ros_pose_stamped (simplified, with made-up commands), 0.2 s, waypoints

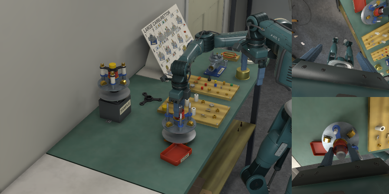R 544 -115 143, 0 0 -100, -71 -71 0, 43. L 340 93 393, 0 0 -100, 0 -100 0, 110. Base. Camera 1136 1393 1198, -24 -82 -52, -96 29 -2
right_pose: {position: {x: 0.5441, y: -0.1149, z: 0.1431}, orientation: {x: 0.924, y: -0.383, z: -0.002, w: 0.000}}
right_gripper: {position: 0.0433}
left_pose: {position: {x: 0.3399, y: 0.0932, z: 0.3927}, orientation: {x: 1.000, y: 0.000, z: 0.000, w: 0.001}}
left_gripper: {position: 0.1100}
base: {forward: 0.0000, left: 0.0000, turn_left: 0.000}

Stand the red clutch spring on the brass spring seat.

right_pose: {position: {x: 0.5440, y: -0.1149, z: 0.1401}, orientation: {x: 0.924, y: -0.383, z: -0.002, w: 0.000}}
right_gripper: {position: 0.0373}
base: {forward: 0.0002, left: 0.0001, turn_left: 0.000}
